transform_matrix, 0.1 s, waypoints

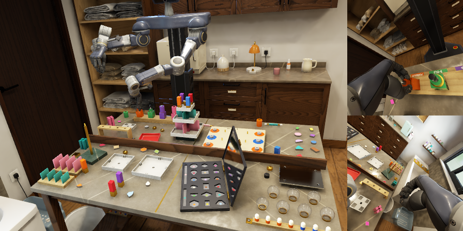R 584 -241 380, 5 0 -100, 100 0 5, 5, tips 14 36 125, 24 55 126, 6 57 125, -10 42 60, -22 40 55. L 445 -113 86, 2 -4 -100, 91 41 0, 18, tips 18 -29 124, 24 -59 125, 6 -65 126, -10 -43 56, -22 -42 51. Base. Camera 1916 733 752, -85 -35 -40, -34 93 -9
right matrix: 0.003 0.999 0.050 0.584 1.000 -0.003 -0.002 -0.241 -0.001 0.050 -0.999 0.380; gripper: 0.005; thumb: 0.014 0.036 0.125; index: 0.024 0.055 0.126; middle: 0.006 0.057 0.125; ring: -0.010 0.042 0.060; little: -0.022 0.040 0.055
left matrix: -0.411 0.912 0.018 0.445 0.911 0.411 -0.039 -0.113 -0.043 0.000 -0.999 0.086; gripper: 0.018; thumb: 0.018 -0.029 0.124; index: 0.024 -0.059 0.125; middle: 0.006 -0.065 0.126; ring: -0.010 -0.043 0.056; little: -0.022 -0.042 0.051
base: 0.000 0.000 0.000

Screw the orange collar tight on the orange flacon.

right matrix: 0.003 0.999 0.050 0.584 1.000 -0.003 -0.002 -0.241 -0.002 0.050 -0.999 0.380; gripper: 0.000; thumb: 0.015 0.042 0.123; index: 0.023 0.051 0.125; middle: 0.007 0.055 0.125; ring: -0.010 0.042 0.059; little: -0.021 0.040 0.055
left matrix: -0.691 0.722 0.029 0.445 0.721 0.692 -0.029 -0.112 -0.041 0.000 -0.999 0.084; gripper: 0.025; thumb: 0.018 -0.025 0.124; index: 0.024 -0.064 0.125; middle: 0.005 -0.069 0.126; ring: -0.010 -0.044 0.056; little: -0.021 -0.042 0.051
